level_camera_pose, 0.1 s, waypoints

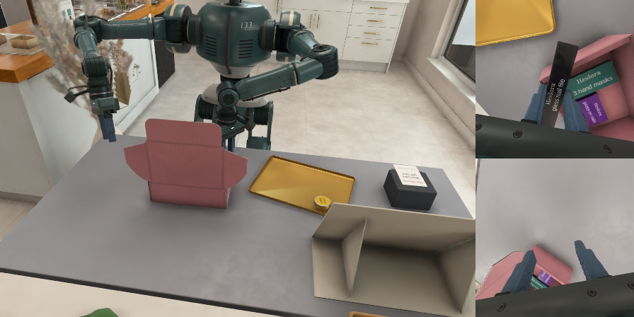R -383 537 899, 12 94 -31, -56 33 76, 60. L -17 600 916, 0 100 1, -73 1 -68, 25. Base. Camera 720, 2 56 83, 100 -3 0
R404634475512594469444533576060 L496650479500600501427501432025 B500500500

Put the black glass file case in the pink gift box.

L491650480500600500433500425023 B499501500
